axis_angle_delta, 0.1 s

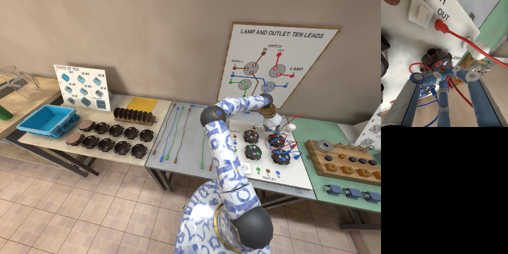R 552 -243 110, -5 -61 -79, 0 -79 61, 2, tips 0 -3 142, 11 4 145, -11 3 145. Base. Head 12 52. Camera 14 166 716, 61 12 -78, 20 -98 0

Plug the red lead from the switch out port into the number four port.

position: 0.0 0.0 -0.6; rotation: 0.81 -0.11 0.58 0.1; gripper: 2.0; thumb: 0.0 1.5 -1.0; index: -3.0 -1.4 -2.3; middle: 3.0 -1.4 -2.3
base: 0.0 0.0 0.0
